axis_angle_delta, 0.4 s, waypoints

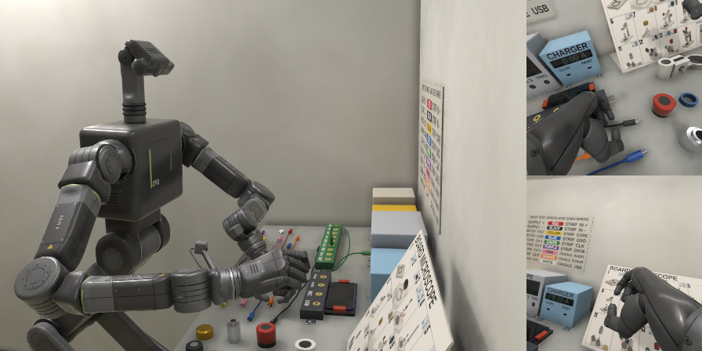R 554 -336 938, 54 64 -54, 71 0 71, 9, tips 18 30 107, 18 64 108, 6 43 74, -10 41 66, -21 39 59. L 443 -167 784, -1 -41 -91, -100 -6 3, 8, tips 17 -30 106, 18 -64 108, 7 -43 74, -10 -41 66, -21 -39 60. Base. Camera 755 -1207 1339, -29 94 -21, 96 28 -5

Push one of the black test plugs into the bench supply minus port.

right gripper: 0.9; thumb: 0.0 0.0 0.0; index: 0.0 0.0 0.0; middle: 0.0 0.0 0.0; ring: 0.0 0.0 0.0; little: 0.1 0.0 -0.1
left position: 0.4 0.6 -0.3; rotation: 0.07 -1.00 0.00 1.8; gripper: 0.8; thumb: 0.0 0.1 0.0; index: 0.0 0.0 0.0; middle: -0.1 0.0 0.0; ring: -0.1 0.0 0.0; little: 0.0 0.0 0.0
base: 0.0 0.0 0.0
